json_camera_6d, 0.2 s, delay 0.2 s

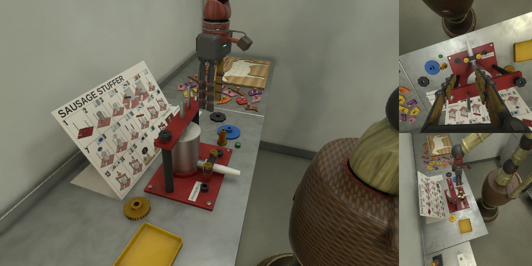R 36 -97 664, -2 81 59, -54 49 -69, 52. Camera 560, 2 -81 -58
{"arm": {"position": [0.036, -0.097, 0.664], "rotation": [0.840, 0.329, -0.431, -0.542, 0.486, -0.686], "gripper": 0.052}}

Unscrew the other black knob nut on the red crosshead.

{"arm": {"position": [-0.014, -0.103, 0.596], "rotation": [0.114, 0.578, -0.808, -0.993, 0.057, -0.099], "gripper": 0.052}}
